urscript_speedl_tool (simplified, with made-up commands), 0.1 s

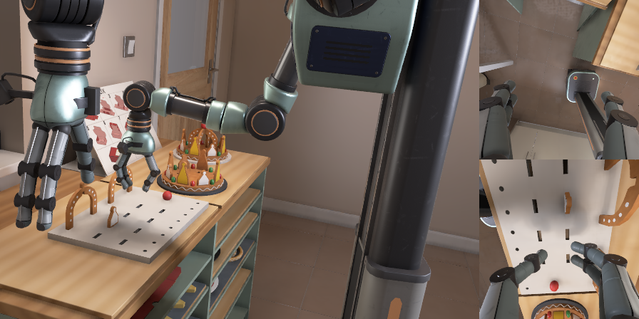R -226 455 1194, 0 100 1, -95 -1 30, 35, tips 0 -27 145, 12 26 146, -12 26 146. L -194 230 556, 0 100 0, 9 0 100, 126, tips 0 75 145, 12 -74 147, -12 -74 147. Base. Camera 573, 3 29 96, 100 -10 0

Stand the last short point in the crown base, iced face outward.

right: speedl(in_tool([0.195, 0.054, 0.034, 0.01, 0.04, 0.00]), a=5)
right: rq_move(183)
right: set_thumb([0.000, 0.000, 0.000])
right: set_index([0.000, 0.000, 0.000])
right: set_middle([0.000, 0.000, 0.000])
left: speedl(in_tool([0.000, 0.000, 0.000, 0.00, 0.00, 0.00]), a=5)
left: rq_move(0)
left: set_thumb([0.000, 0.000, 0.000])
left: set_index([0.000, 0.000, 0.000])
left: set_middle([0.000, 0.000, 0.000])
set_base([0.000, 0.000, 0.00])
